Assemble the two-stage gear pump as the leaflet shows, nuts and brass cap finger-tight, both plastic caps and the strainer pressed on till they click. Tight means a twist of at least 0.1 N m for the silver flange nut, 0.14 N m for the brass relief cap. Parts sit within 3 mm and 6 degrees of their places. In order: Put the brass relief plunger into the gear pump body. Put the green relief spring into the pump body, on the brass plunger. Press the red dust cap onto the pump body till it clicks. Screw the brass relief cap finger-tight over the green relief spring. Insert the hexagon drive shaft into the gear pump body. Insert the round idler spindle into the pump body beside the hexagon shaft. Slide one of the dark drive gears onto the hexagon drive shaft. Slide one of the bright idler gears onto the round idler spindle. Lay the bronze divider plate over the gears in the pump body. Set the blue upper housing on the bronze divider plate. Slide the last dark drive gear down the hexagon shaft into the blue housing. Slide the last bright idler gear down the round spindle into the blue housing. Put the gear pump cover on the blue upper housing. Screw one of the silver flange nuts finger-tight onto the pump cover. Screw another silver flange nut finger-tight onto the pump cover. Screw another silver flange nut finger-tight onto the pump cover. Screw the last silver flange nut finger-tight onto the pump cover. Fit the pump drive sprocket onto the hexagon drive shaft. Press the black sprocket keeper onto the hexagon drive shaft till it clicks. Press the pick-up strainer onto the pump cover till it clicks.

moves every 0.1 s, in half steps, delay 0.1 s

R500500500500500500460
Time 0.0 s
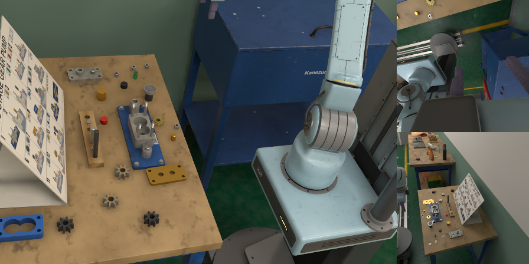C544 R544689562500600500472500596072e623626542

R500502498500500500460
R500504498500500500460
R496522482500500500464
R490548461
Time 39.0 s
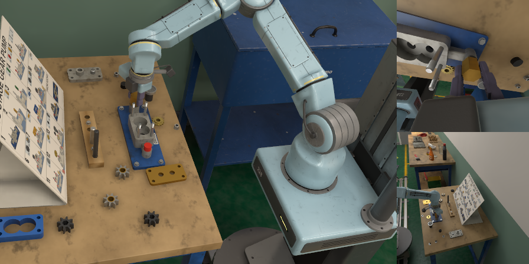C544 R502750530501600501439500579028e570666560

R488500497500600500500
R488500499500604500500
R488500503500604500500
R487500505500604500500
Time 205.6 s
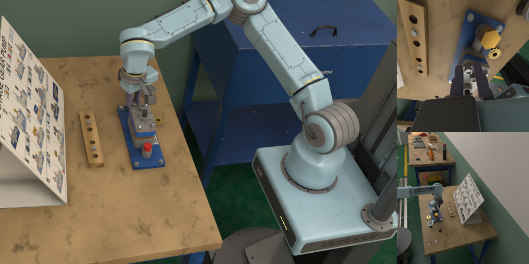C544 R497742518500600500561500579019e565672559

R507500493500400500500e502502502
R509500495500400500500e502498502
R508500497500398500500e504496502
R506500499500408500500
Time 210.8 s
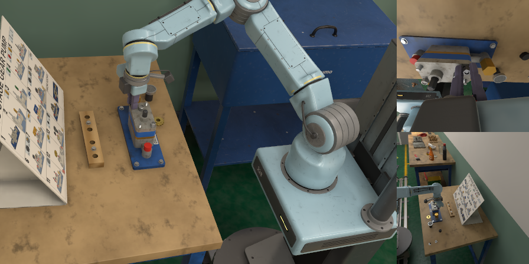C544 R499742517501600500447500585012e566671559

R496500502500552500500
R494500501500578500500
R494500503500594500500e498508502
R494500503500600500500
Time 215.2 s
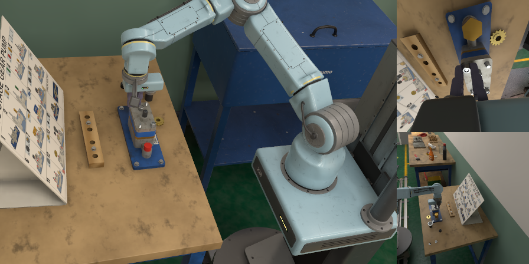C544 R498742518500600501595500530013e565673560

R500500500500502500510
R500500500500502500506
hold
R502500500
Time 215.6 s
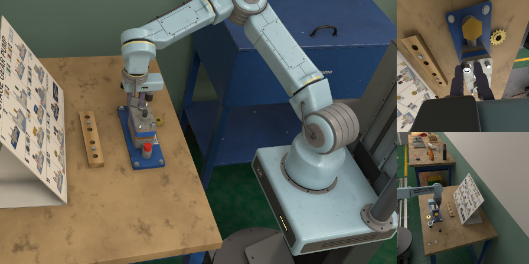C544 R498742518500600501596500529019e565673560

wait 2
R500484500
R500468502500498498504
R499466516500486500500
R497476536500470500500
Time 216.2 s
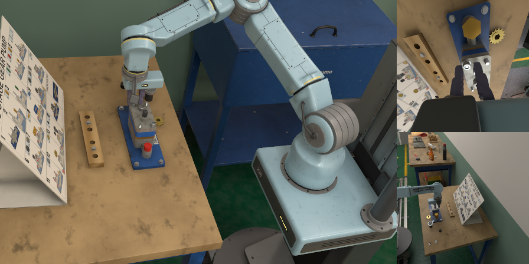C544 R498739518501600501596499529020e566671559

R498488560500452500500
R499496576500438500500
R498500586500430500500
R498502588500428500500
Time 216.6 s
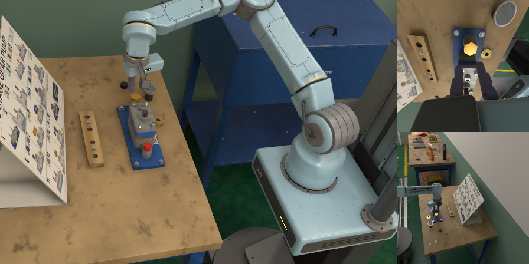C544 R497735530500600501581499559023e571669562

R498500586500428500500
R498502586500428500500e518514522
R498506586500430500500
R498508586500430500500
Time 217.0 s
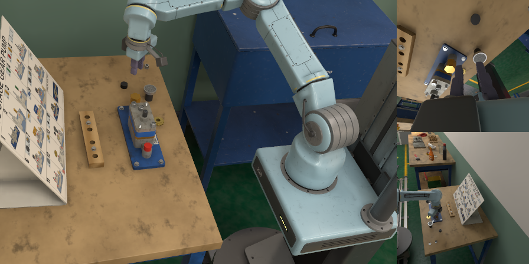C544 R497736549501600500539500592023e575671567

R498520586502428500500
R498544590502426500500
R498564590500426500500
R499574578500436500500
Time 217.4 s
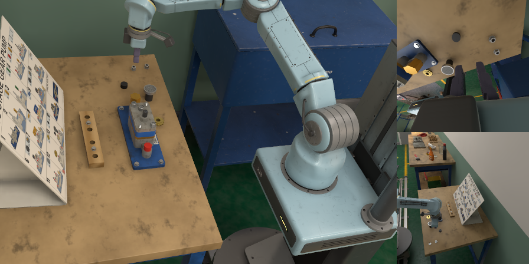C544 R497741568501600500486500599023e577676570

R498576562500448502500
R498560542502464502500
R500538526502478500500
R499518512500488500500
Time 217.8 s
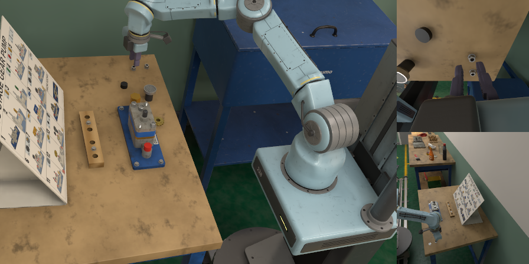C544 R497756582501600500450500586023e576687574

hold
R500502500
hold
hold
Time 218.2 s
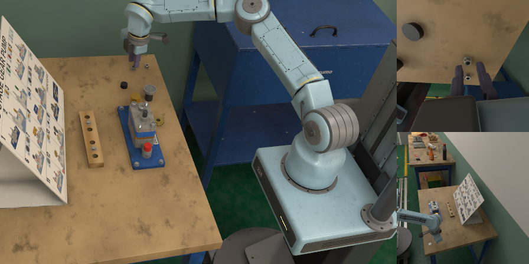C544 R496758583501600500445500583023e575689574

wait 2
R500504502
R500510502
R500516500
R500520500
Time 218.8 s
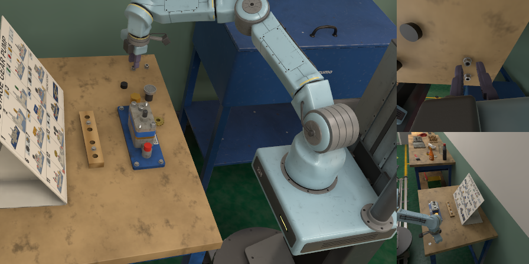C544 R496759584501600500445500584023e575690574

R498516502
R498510504
R498504504
R500502502
